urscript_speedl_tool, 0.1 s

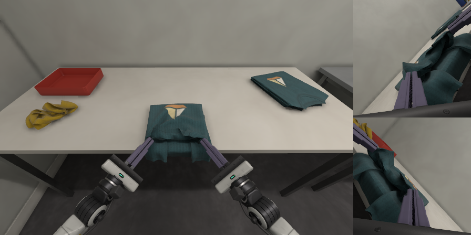R 109 449 311, -49 -2 87, 71 -59 39, 2. L -107 449 315, 50 -2 86, 71 59 -40, 3. Base. Head 0 45. Camera 1305, 0 71 71, 100 0 0

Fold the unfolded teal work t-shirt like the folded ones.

speedl(in_tool([-0.015, -0.024, -0.030, -0.16, 0.22, -0.16]), a=5) # right
rq_move(251) # right
speedl(in_tool([-0.008, 0.025, -0.032, 0.21, 0.29, 0.19]), a=5) # left
rq_move(253) # left
set_base([0.000, 0.000, 0.00])
set_head([0.00, 0.00])
